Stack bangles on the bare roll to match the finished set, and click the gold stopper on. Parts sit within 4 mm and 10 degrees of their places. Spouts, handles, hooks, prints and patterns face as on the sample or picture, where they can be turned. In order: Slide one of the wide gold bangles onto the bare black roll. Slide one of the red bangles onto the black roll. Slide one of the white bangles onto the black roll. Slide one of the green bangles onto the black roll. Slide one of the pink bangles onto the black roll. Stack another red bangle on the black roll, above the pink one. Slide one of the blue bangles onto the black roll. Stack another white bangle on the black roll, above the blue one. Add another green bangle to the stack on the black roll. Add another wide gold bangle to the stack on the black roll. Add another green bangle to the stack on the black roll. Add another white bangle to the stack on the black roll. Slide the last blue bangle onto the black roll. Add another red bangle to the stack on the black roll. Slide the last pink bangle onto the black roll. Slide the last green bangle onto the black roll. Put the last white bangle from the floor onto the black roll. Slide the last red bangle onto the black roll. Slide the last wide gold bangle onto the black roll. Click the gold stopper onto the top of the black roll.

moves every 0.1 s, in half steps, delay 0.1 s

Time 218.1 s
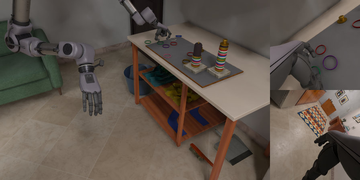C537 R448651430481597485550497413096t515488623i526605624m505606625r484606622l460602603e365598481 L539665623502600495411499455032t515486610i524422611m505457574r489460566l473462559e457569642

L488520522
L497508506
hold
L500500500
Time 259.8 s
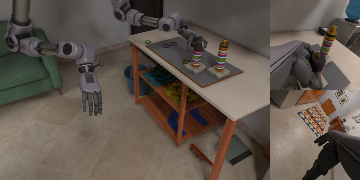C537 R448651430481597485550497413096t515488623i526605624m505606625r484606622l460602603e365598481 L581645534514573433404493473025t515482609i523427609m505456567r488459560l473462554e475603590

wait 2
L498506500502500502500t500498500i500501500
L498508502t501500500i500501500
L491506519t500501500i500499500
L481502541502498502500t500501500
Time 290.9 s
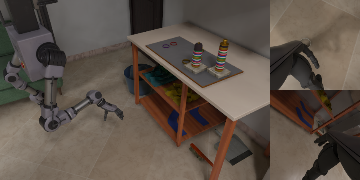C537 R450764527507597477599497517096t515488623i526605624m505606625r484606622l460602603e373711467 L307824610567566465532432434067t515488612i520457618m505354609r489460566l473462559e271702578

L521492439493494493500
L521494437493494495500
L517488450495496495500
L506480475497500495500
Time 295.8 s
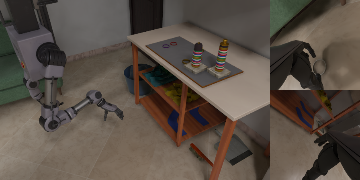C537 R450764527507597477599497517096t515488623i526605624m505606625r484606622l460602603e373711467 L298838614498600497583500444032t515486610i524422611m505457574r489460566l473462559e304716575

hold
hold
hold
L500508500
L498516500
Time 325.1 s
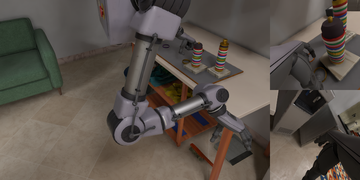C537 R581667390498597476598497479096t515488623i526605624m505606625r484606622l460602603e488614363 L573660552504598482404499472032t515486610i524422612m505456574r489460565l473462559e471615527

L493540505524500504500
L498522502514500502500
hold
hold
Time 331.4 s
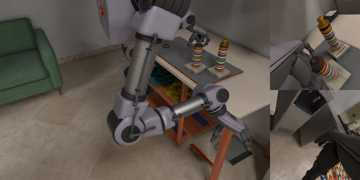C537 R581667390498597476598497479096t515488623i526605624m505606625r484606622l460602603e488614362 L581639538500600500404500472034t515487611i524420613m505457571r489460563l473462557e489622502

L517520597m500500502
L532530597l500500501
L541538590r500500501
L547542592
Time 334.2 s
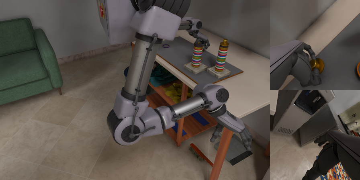C537 R581667390498597476598497479096t515488623i526605624m505606625r484606622l460602603e488614363 L603673592500600500404500472011t516472608i523436607m505456572r489459564l473462558e518604537

Lt500503500m500500503
Lt500501500m500499503
Lt500498500i500502500m500499502
Lt500494500i499505500
L498504500t500491500i499508500
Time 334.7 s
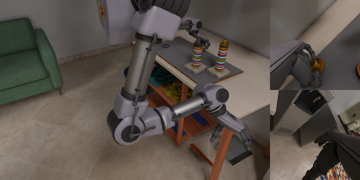C537 R581667390498597476598497479096t515488623i526605624m505606625r484606622l460602603e488614362 L603673592501600500404501472019t515477609i523430609m505457573r489460566l473462560e518604537

Lt500490500i499510500m500500501
Lt500495500i500505500
Lt500505499i500500499
Lt501502498i500502498m500499500r500500499l500500499
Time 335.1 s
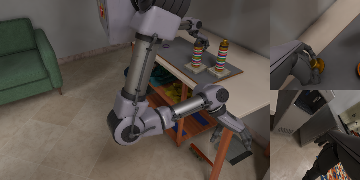C537 R581667390498597476598497479096t515488623i526605624m505606625r484606622l460602603e488614362 L603673592501600500404501472008t515470610i522438610m505457573r489460566l473462560e518604537

Lt501498497i500505497m500500497r500500497l500500497
Lt501495498i500507497m500500497
L498496500m500500497r500500497
L500488500500498500500t500494499i499506498m500500497r500500497l500500498
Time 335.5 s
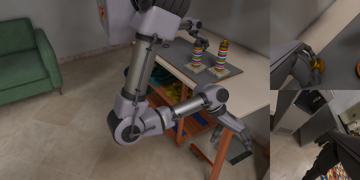C537 R581667390498597476598497479096t515488623i526605624m505606625r484606622l460602603e488614362 L602673592500600500404500472009t516472607i522440608m505456571r489460564l473462557e519604537

L500476498t500496500i500503500m500500497l500500498
L497466491t500497500m500500497r500500497l500500498
L489450470m500500497r500499498l500499498
L479438444
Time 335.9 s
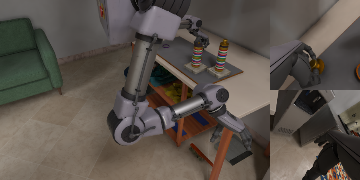C537 R581667390498597476598497479096t515488623i526605624m505606625r484606622l460602603e488614362 L602669591500600500404500472009t515472608i522440610m505456567r489460560l473462555e516605537

L474430426t501497499r500499499
L473430424t501496499i500504498r500499499l500499499
L473426422t501495498i499505497m500499499r500499498l500499498
L475428424i499506497
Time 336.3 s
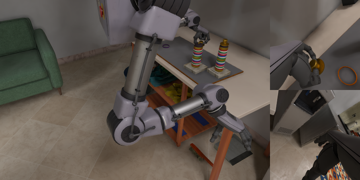C537 R581667390498597476598497479096t515488623i526605624m505606625r484606622l460602603e488614362 L597655578501600501404501471009t515472608i522440610m505456565r488459559l473461553e503612533

L475426424t501494498m500499498r500499498
L473428422t501493498i499507497l500499499
L473430422
L472434418t501492498i499508497
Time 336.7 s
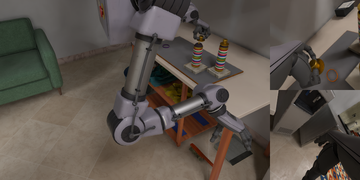C537 R581667390498597476598497479096t515488623i526605624m505606625r484606622l460602603e488614363 L591639562501600501404501471008t515471608i522441609m505455563r488457556l472460552e496616527

L471448412498502502500
L469464409
L470482416
L476498431
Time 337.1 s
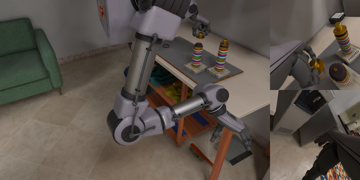C537 R581667390498597476598497479096t515488623i526605624m505606625r484606622l460602603e488614363 L585628545501600500404501472008t514471608i522441610m505455563r488457556l472460551e496620512

L489510461
L496516487
Lt502495498i499506497
Lt502497499i499504498
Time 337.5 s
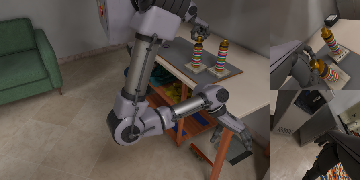C537 R581667390498597476598497479096t515488623i526605624m505606625r484606622l460602603e488614363 L581629535500600500404500472008t514471608i522441610m505455563r488457556l472460551e496622499

Lm500500502r500500501l500501501
Lm500501502r500501502
L502502500m500501502l500501502
L502504500
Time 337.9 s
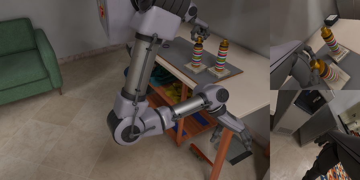C537 R581667390498597476598497479096t515488623i526605624m505606625r484606622l460602603e488614362 L582630535500600500404500472009t515472608i522441610m505455564r488458557l472460552e496622499

L504506499
L504510499
L502512500
L500512502
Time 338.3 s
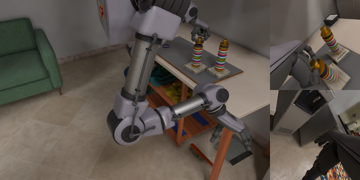C537 R581667390498597476598497479096t515488623i526605624m505606625r484606622l460602603e488614362 L582631535500600500404500472008t515472608i522441610m505456565r488458558l472461553e496622498

L500500500m500500501
Lt501496500i500505498
Lt501495499m500499500l500500499
hold
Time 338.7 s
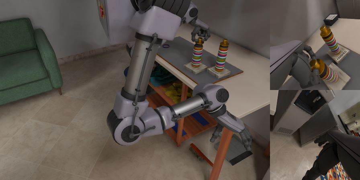C537 R581667390498597476598497479096t515488623i526605624m505606625r484606622l460602603e488614363 L582631535500600500404500472008t516472608i522441610m505456566r488458558l472461553e496622498

Lm500500499r500499499
hold
Lt501496500i500504498
L500502500r500500501
L500506500t501496499m500500501r500501501l500500501
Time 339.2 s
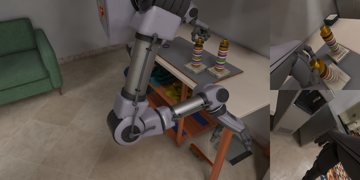C537 R581667390498597476598497479096t515488623i526605624m505606625r484606622l460602603e488614363 L582631535500600500404500472008t516472608i522441610m505456565r488457557l472461552e496622498

hold
Li500505497
Lt500495499i499506497m500500499r500499499l500500499
Lt500494499m500499498r500499498l500499498
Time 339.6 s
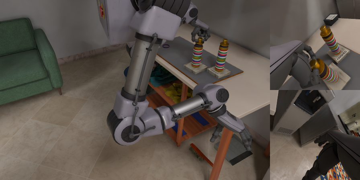C537 R581667390498597476598497479096t515488623i526605624m505606625r484606622l460602603e488614362 L582632535500600500404500472008t516472608i522441609m505456566r488458558l472461553e496622498

L498502498t501493498i500507496
Lt501492498i499508496m500500498
L500500502m500500499
L499500504t501493499i499507496
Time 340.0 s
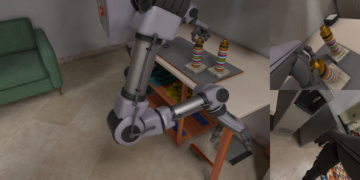C537 R581667390498597476598497479096t515488623i526605624m505606625r484606622l460602603e488614363 L582632535500600500404500472008t515471608i522441609m505455563r488457556l472460551e496622498

L498502502t501494499
L498504500t501497500i499505498
L500504500i500504498m500500501
L502504500m500501502r500500501l500501501
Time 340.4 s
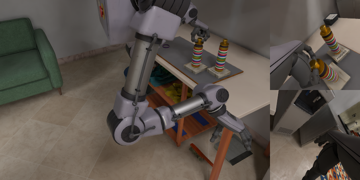C537 R581667390498597476598497479096t515488623i526605624m505606625r484606622l460602603e488614362 L582632535500600500404500472008t515471608i522441610m505455563r488457556l472460551e495622498

L502506500r500501502
L502508500l500501502
L500510500
L500510500m500500501
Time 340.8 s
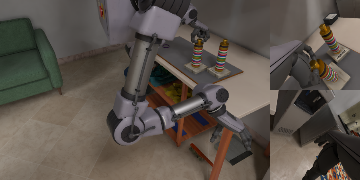C537 R581667390498597476598497479096t515488623i526605624m505606625r484606622l460602603e488614362 L582633535500600500404500472008t515472608i522442610m505456565r488458558l472461553e495622498

L500512500t501495499i499505497
L500514500500500500500m500499499r500499499l500499499
Lt501494499i499506497m500499498r500499498l500499498
L498514498498500500500t501493499i499507497
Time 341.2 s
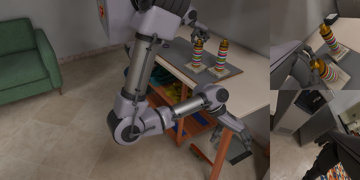C537 R581667390498597476598497479096t515488623i526605624m505606625r484606622l460602603e488614363 L582634535501600500404501472008t515472607i522442609m505455565r488458558l472460553e494622498

L498512498498502502500t501492499i499508497
L498510500496502501500m500500499
L498512500
L496512497498500502500
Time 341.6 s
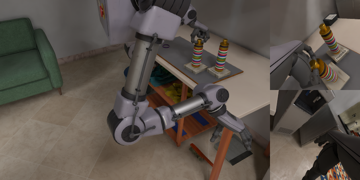C537 R581667390498597476598497479096t515488623i526605624m505606625r484606622l460602603e488614363 L582634536501600498404501473008t516472608i522442609m505455563r488457556l472460551e493622500

L498500498500500500500
hold
L500502498502500500500
L500502500
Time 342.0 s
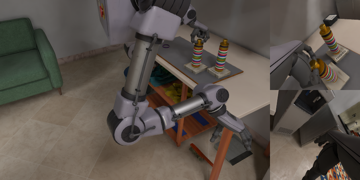C537 R581667390498597476598497479096t515488623i526605624m505606625r484606622l460602603e488614363 L582634535502600498404501473008t515471608i522441610m505455563r488457556l472460551e493622500

hold
hold
L500498500500500502500
hold
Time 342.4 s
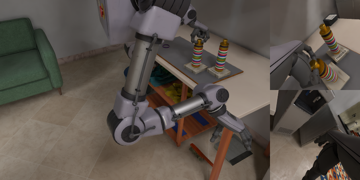C537 R581667390498597476598497479096t515488623i526605624m505606625r484606622l460602603e488614362 L582634535501600498404501473008t515471608i522441610m505455563r488457556l472460551e493622500

Lt501494498i499507496
L500498500
Lt501497499i500504497
Lm500500501r500500501l500500501
Lt501496499i500505497m500500502
Lt501495498i500506497m500500501
Lt501497499i500503498
Lt500500499i500500501m500500499r500500499l500500499
Lt500501500i500499500
Lt500501500
Lt500501500i500499499
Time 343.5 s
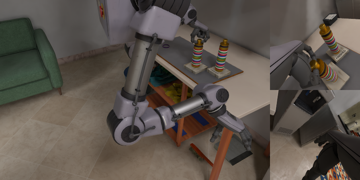C537 R581667390498597476598497479096t515488623i526605624m505606625r484606622l460602603e488614362 L582633535500600498404500473010t515473609i522440610m505455563r488457556l472460551e494622500

Lt500501500i500499500
Lt500505500i500494500r500500501l500500501
Lt500508499i501488499m500501505r500502505l500501504
Lt500511499i501487499m500502507r500501505
Lt500508501i501489500m500502508r500501505l500501505
Lt500503500m500500506r500501505l500501504
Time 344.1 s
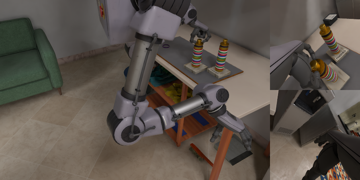C537 R581667390498597476598497479096t515488623i526605624m505606625r484606622l460602603e488614362 L582633535500600498404500473024t515481608i523429609m505456567r488459560l473461554e494622500

Ll500501504
Lt500499499m500499502r500501503
Ll500501501
Lm500500502r500500501
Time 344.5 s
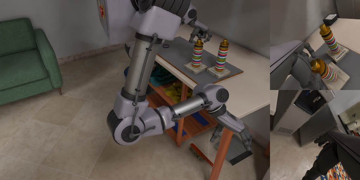C537 R581667390498597476598497479096t515488623i526605624m505606625r484606622l460602603e488614362 L582633535500600498404500473029t515484608i524423610m505456573r489460565l473462559e494622500

L500498498
L500490498
L500474500
L496458510
L492448525
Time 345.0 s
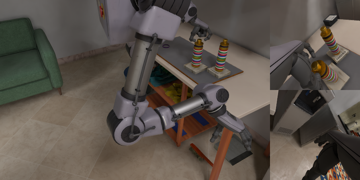C537 R581667390498597476598497479096t515488623i526605624m505606625r484606622l460602603e488614363 L582629535500600498404500473029t515484608i524423610m505457575r489460566l473463559e495622500

L485454548m500500499
L475472573
L471488586
L468494588
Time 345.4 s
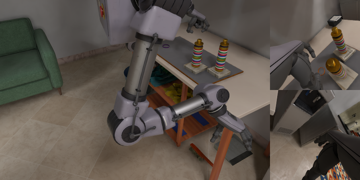C537 R581667390498597476598497479096t515488623i526605624m505606625r484606622l460602603e488614362 L578622547500600498404500473029t515484608i524423610m505457574r489460566l473463559e492619519

L473494574
L480496557
L487498536
L495498515
